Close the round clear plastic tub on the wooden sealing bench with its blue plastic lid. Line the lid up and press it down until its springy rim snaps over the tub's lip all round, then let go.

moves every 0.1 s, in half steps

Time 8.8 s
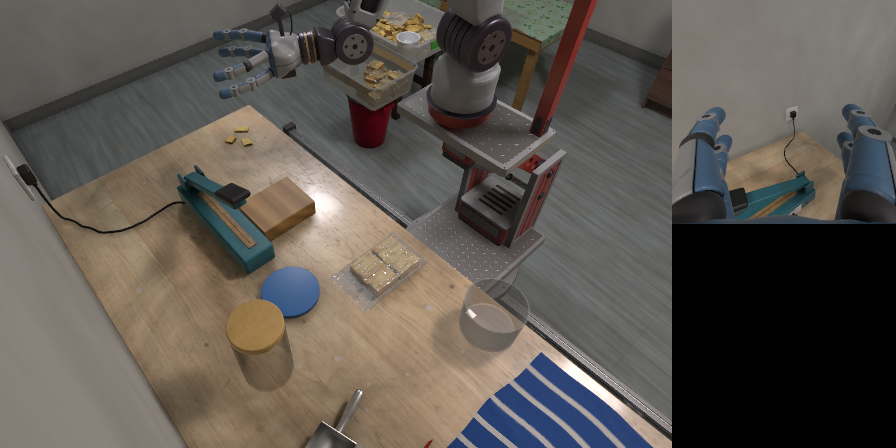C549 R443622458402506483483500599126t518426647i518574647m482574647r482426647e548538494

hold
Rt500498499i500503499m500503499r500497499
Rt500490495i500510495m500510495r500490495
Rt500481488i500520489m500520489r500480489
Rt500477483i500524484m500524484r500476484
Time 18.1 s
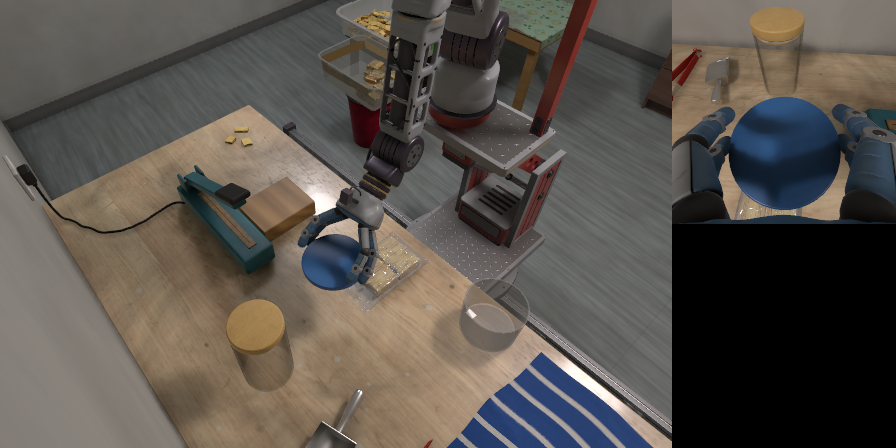C549 R495689390447561440425500566109t518437647i518562647m482570644r482430644e538561448

R613498487503488497500m500476505r500524505
R613500487503488497500m500475505r500526505
R612500489503488497500m500473505r500527505
R611500491503488497500m500472505r500529505
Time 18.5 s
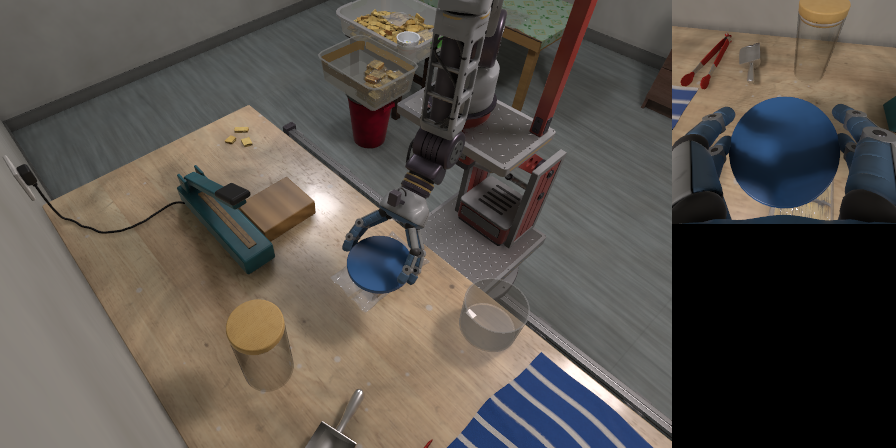C549 R518689388453563438420500560109t518437647i518562647m482569644r482430644e551558446

R611502491503486497500m500470505r500530505
R613502492503486497500m500469505r500532505
R613502492503484497500m500468504r500533504
R613502494503484497500m500466504r500535504
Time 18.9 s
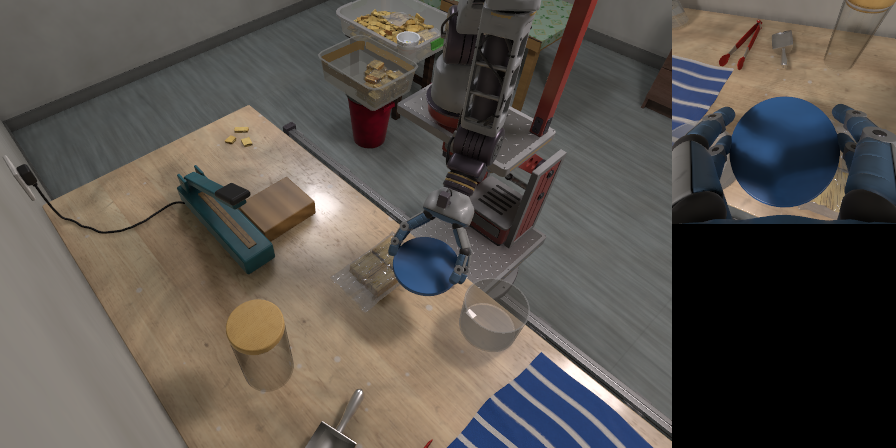C549 R541689386461565435414500551109t518437647i518562647m482569645r482431645e565556444

R612502496503484497500m500465504r500536503
R614502496505484498500m500463504r500537503
R612502496505484498500m500462503r500538503
R599502495503486497500m500461503r500540503
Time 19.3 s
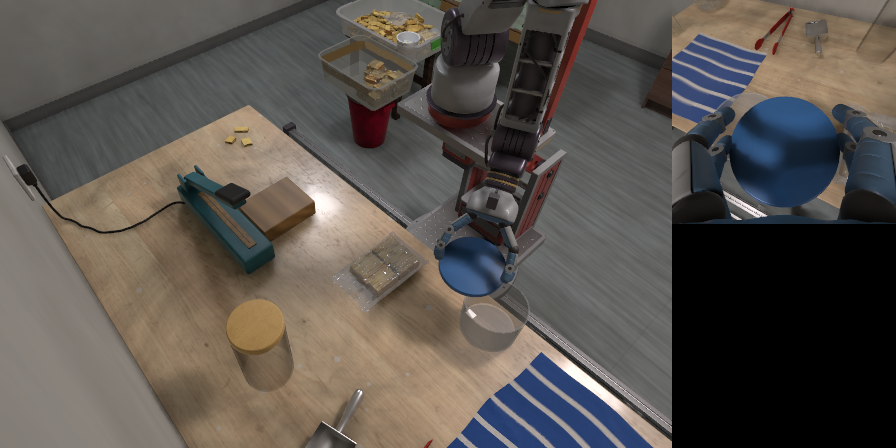C549 R564690386469567433409499542109t518437647i518562647m482569645r482431645e579555445

R586502496503488497500m500459503r500541502
R568502497503490499500m500458503r500542502
R553500498503492499500m500457502r500544502
R529500499m500456502r500545501
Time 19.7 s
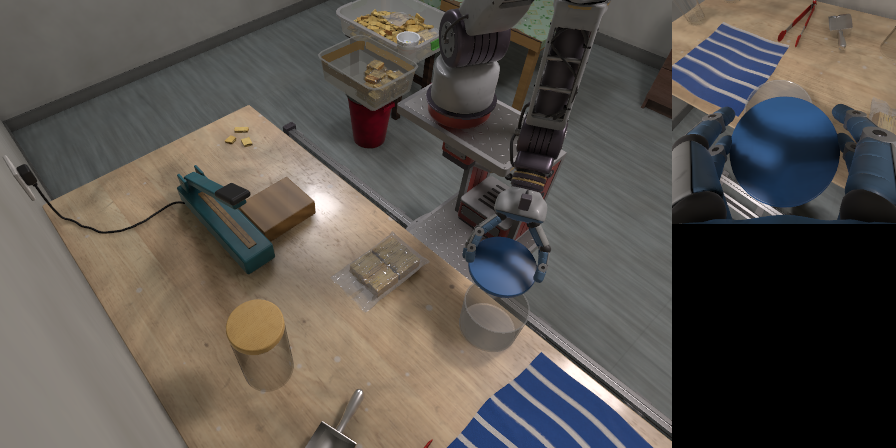C549 R577690385473569433407500536109t518437647i518562647m482569645r482431645e588555446

Rm500454501
R500500500500498500500m500453501r500546501
Rr500547501
Rm500452501
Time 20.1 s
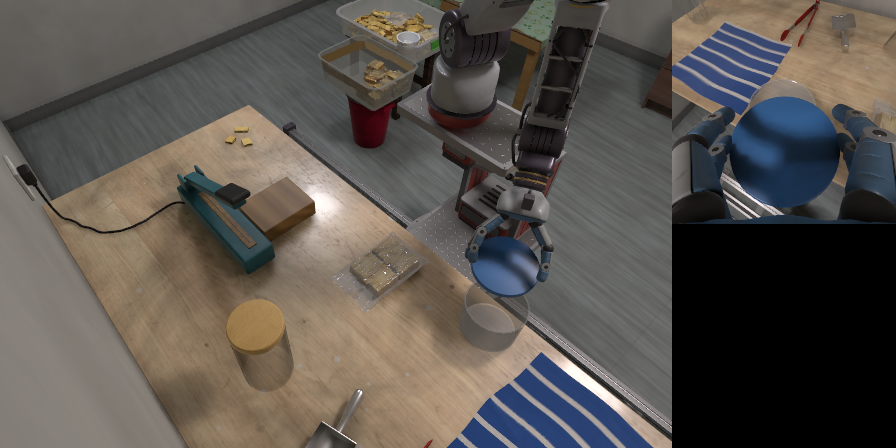C549 R577690385474569432407500536109t518437647i518562647m482569645r482431645e589555447

Rm500451501r500548501
R498502495r500549501
R494504483501496498500
R490506470
R486508460503498499500
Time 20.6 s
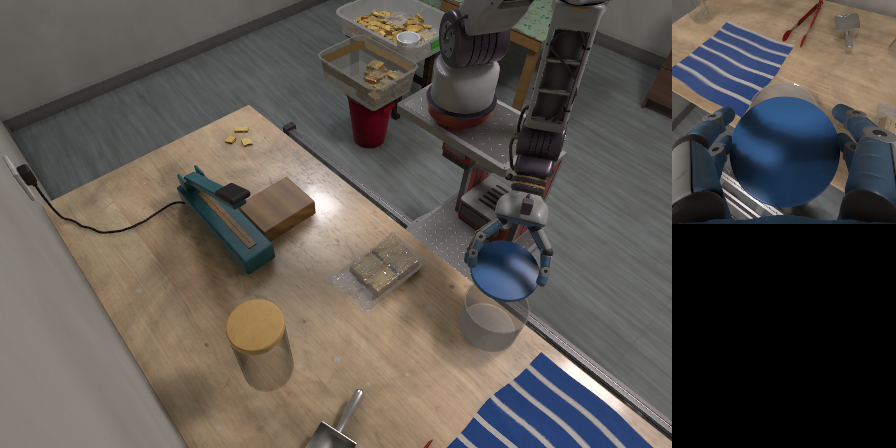C549 R576691382476569432406500534109t518437647i518562647m482569645r482431645e587556445

R486512455503502499500
R485514457503504497500
R488514465
R490512472501502498500
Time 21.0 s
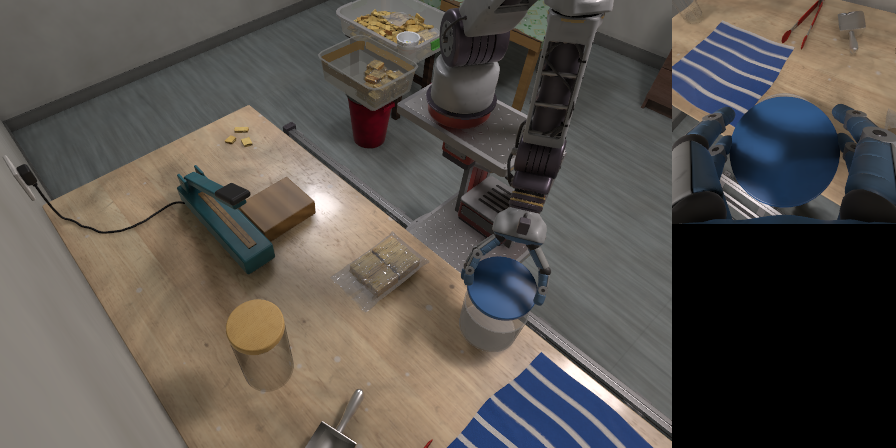C549 R574693374475571434406501535109t518437647i518562647m482569645r482431645e585559441

R492510482501502498500
hold
R501500498
hold
hold
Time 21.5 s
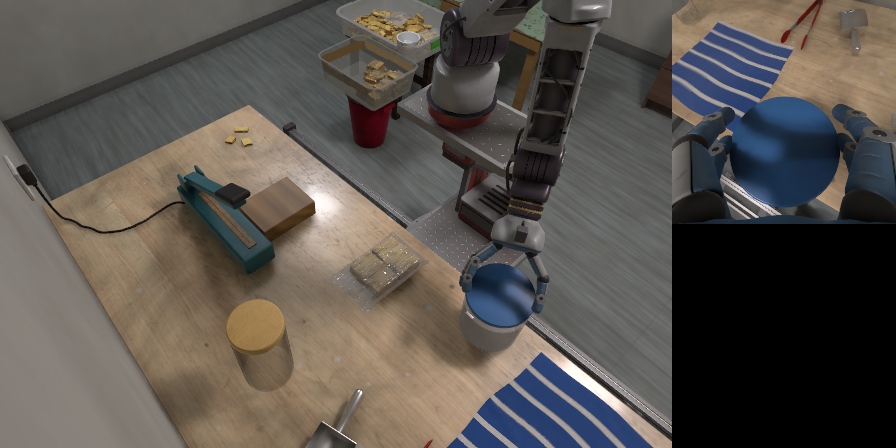C549 R573695372475571434407501536109t518437647i518562647m482569645r482431645e584560440

R499504497
R497510492
R496510490
R497504490
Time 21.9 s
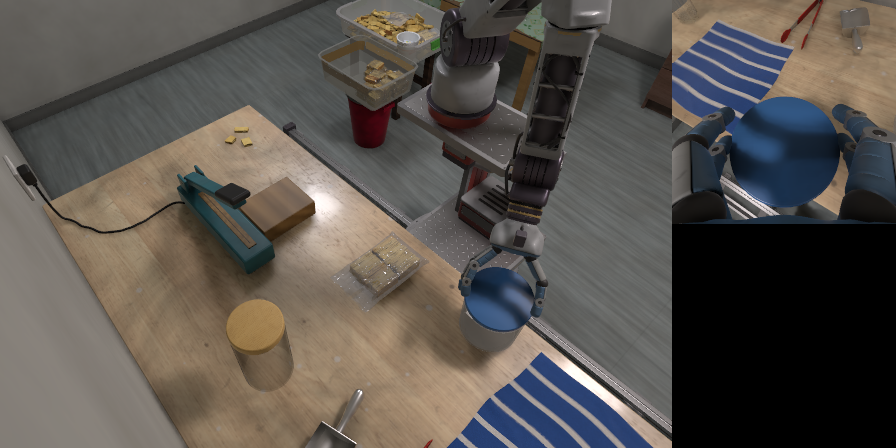C549 R572696370475571434407501536109t518437647i518562647m482569645r482431645e584561438

R497500492500502500500
R497502492497502501500
R499508497490500504500
R501514503482500508500
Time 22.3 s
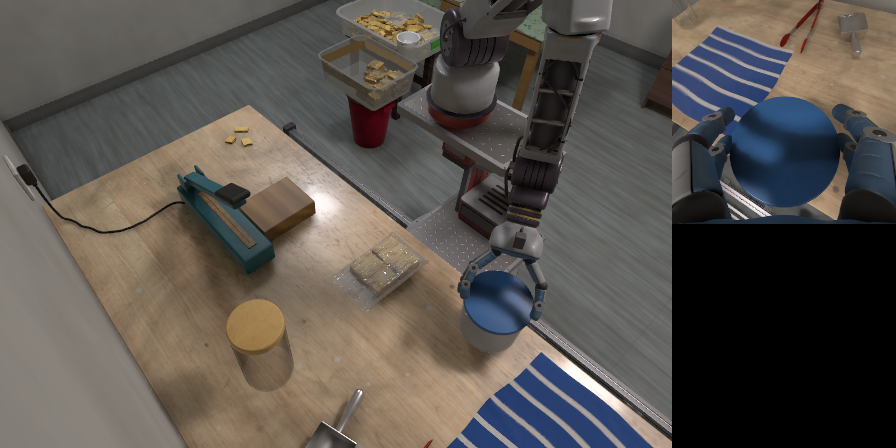C549 R572697369474568432407501537109t518437647i518562647m482569645r482431645e584562437

R504518506477500510500
R504516506479498509500
R503510503487498506500
hold
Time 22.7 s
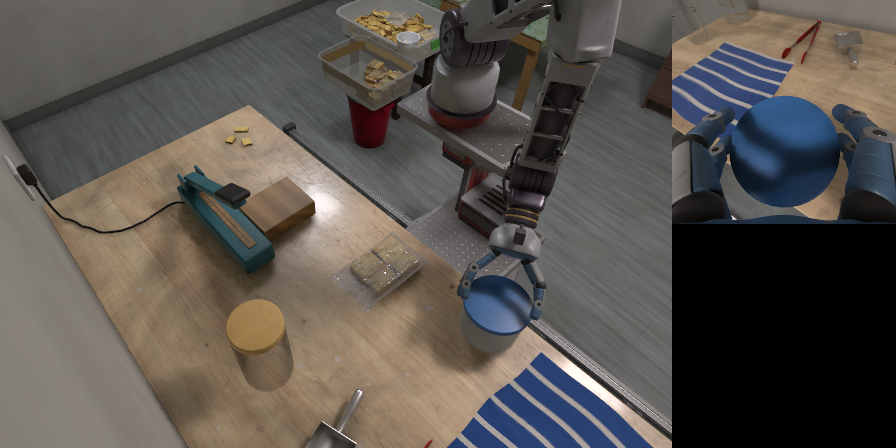C549 R572699370471558424407501536109t518437647i518562647m482569645r482431645e588569431

hold
hold
Rt500495500i500506500m500456504r500544504
R497500501t500491500i500509500m500460507r500540507
Rt500489499i500512499m500466509r500534509
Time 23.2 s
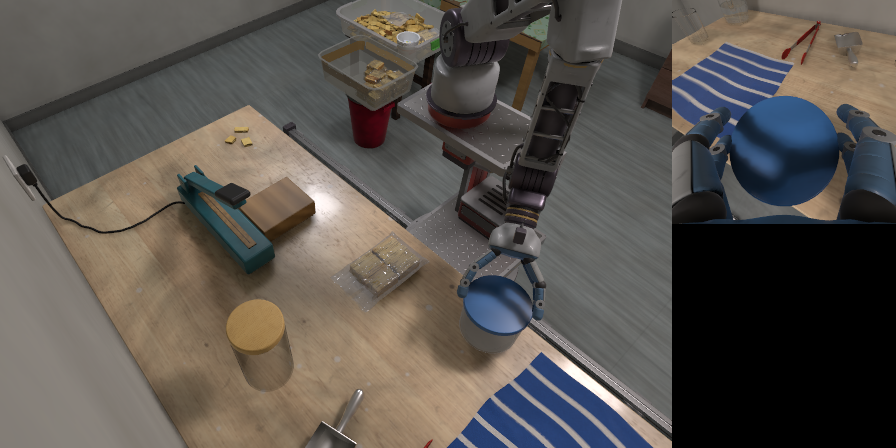C549 R572698370471558424407501536123t518430647i518569647m482569647r482430647e588569431

Rt500490497i500511497m500472508r500528508
Rt500489495i500511495m500479505r500522505
R501504498t500489495i500510495m500484504r500517504
Rm500487503r500514503
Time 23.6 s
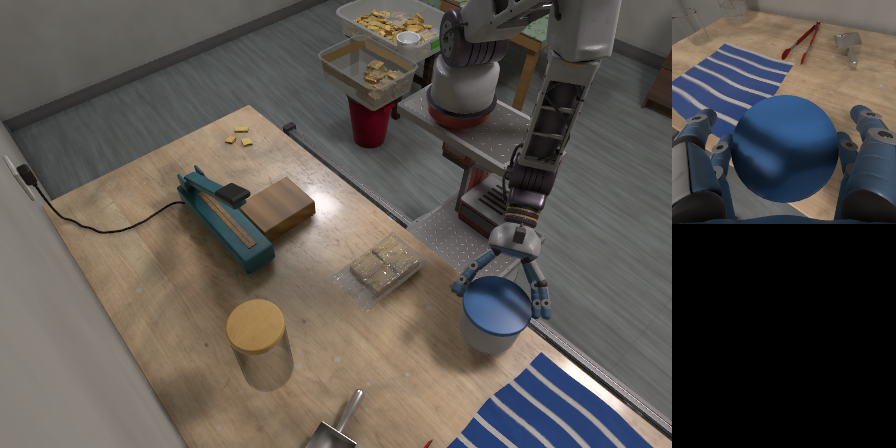C549 R572698370471558424407501536126t518417642i518582642m482570648r482431648e588569431

Rt500497498m500490502r500511502
Ri500501499m500492501r500507501
Rm500495500r500504500
Rm500497500r500501500
